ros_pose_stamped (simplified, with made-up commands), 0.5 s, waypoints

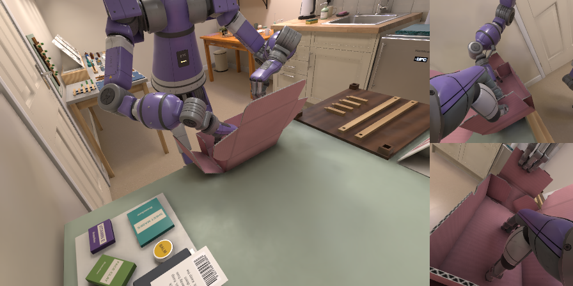R 443 -16 796, 1 2 -100, 1 100 2, 93, tips 15 -7 124, 21 101 126, 4 101 125, -13 102 122. L 380 155 922, 2 -13 -99, -12 98 -13, 0, tips 16 -34 122, 19 -47 123, 4 -47 123, -13 -49 122. Base. Camera 1016 -284 1261, -78 29 -56, 43 89 -14
right_pose: {position: {x: 0.4427, y: -0.0163, z: 0.7960}, orientation: {x: 0.007, y: 1.000, z: 0.012, w: 0.005}}
right_gripper: {position: 0.0935}
right_thumb: {thumb_x: 0.0150, thumb_y: -0.0074, thumb_z: 0.1241}
right_index: {index_x: 0.0210, index_y: 0.1010, index_z: 0.1256}
right_middle: {middle_x: 0.0040, middle_y: 0.1011, middle_z: 0.1254}
right_ring: {ring_x: -0.0128, ring_y: 0.1018, ring_z: 0.1218}
left_pose: {position: {x: 0.3802, y: 0.1549, z: 0.9223}, orientation: {x: -0.063, y: 0.996, z: -0.066, w: 0.004}}
left_gripper: {position: 0.0000}
left_thumb: {thumb_x: 0.0158, thumb_y: -0.0343, thumb_z: 0.1219}
left_index: {index_x: 0.0191, index_y: -0.0467, index_z: 0.1230}
left_middle: {middle_x: 0.0037, middle_y: -0.0475, middle_z: 0.1233}
left_ring: {ring_x: -0.0126, ring_y: -0.0489, ring_z: 0.1217}
base: {forward: 0.0000, left: 0.0000, turn_left: 0.000}

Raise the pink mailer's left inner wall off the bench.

right_pose: {position: {x: 0.4416, y: -0.0189, z: 0.7855}, orientation: {x: 0.011, y: 1.000, z: -0.001, w: -0.001}}
right_gripper: {position: 0.0893}
right_thumb: {thumb_x: 0.0170, thumb_y: -0.0041, thumb_z: 0.1250}
right_middle: {middle_x: 0.0020, middle_y: 0.0999, middle_z: 0.1263}
right_ring: {ring_x: -0.0127, ring_y: 0.1010, ring_z: 0.1214}
left_pose: {position: {x: 0.3826, y: 0.1473, z: 0.9217}, orientation: {x: -0.063, y: 0.997, z: -0.051, w: 0.004}}
left_thumb: {thumb_x: 0.0179, thumb_y: -0.0584, thumb_z: 0.1123}
left_index: {index_x: 0.0181, index_y: -0.0287, index_z: 0.1150}
left_middle: {middle_x: 0.0047, middle_y: -0.0385, middle_z: 0.1203}
left_ring: {ring_x: -0.0125, ring_y: -0.0473, ring_z: 0.1215}
base: {forward: -0.0001, left: 0.0000, turn_left: 0.000}
